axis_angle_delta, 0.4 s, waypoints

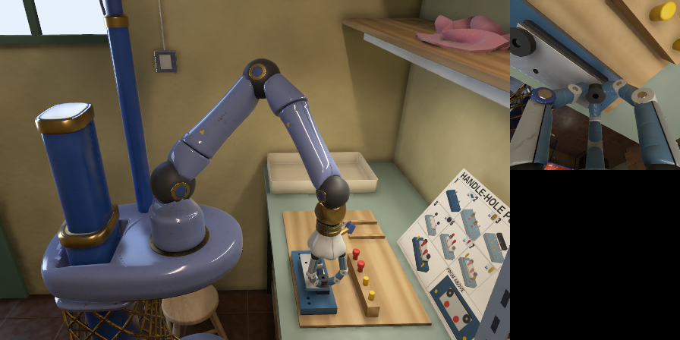R 430 -114 74, -2 -1 -100, 12 -99 0, 20, tips 0 -18 145, 17 9 146, -14 9 146. Base. Camera 229 -823 744, 4 89 -45, 100 -5 -1

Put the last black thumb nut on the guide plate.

position: 0.0 0.2 -0.2; rotation: -0.02 0.00 -1.00 54.7; gripper: 0.5; thumb: 0.0 1.8 -1.0; index: -2.6 -1.4 -1.7; middle: 2.4 -1.2 -1.5
base: 0.0 0.0 0.0
